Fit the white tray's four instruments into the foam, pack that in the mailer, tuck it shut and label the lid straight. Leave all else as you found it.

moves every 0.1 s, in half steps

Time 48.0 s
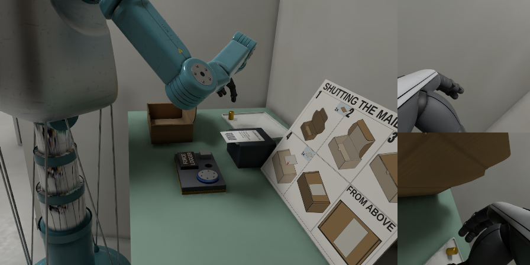C524 R528584524526594522445496583049t515515624i521578625m504579625e499551436 L403561581595482474476511404096t515512623i521394624m504394625e322566506

R516544594503480491500t500501500i500499500m500499500
R516548591504480490500
R514544582504482490500t500504500i500497500m500498500
R509538566503486494500t500501500i500499500m500499500
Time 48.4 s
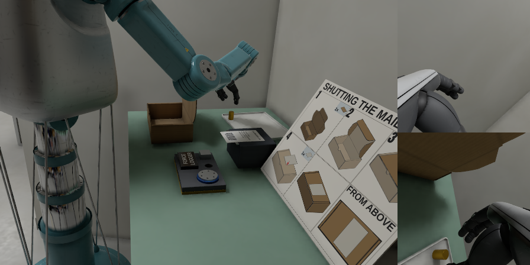C524 R533595545529592527432500573046t515517624i521577625m504578625e501552456 L403561581595482474476511404096t515512623i521394624m504394625e322566506

R501522540501492496500
R499508516t500498500i500501500
Rt500499500
hold
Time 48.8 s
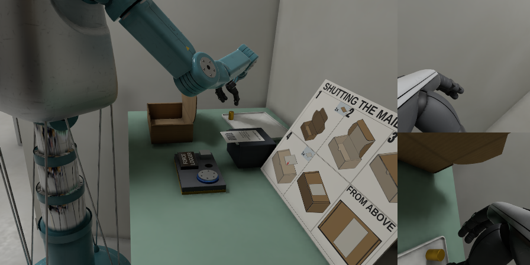C524 R533597550530591529430501571045t515517624i521577625m504577625e501552462 L403561581595482474476511404096t515512623i521394624m504394625e322566506

hold
R503520503
R506540505t500502500i500498500m500498500
R507546507t500504500i500497500
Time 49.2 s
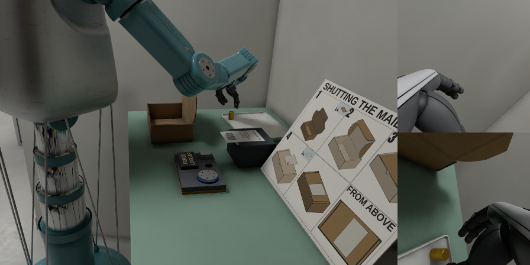C524 R534601551530591529430501571045t515517624i521577625m504577625e500553464 L403561581595482474476511404096t515512623i521394624m504394625e322566506

R507542507t500502500i500498500m500498500
R506540505t500502500i500499500
R504536504t501508499i500494499m500497499
R503522503t500501500i500499500m500499500
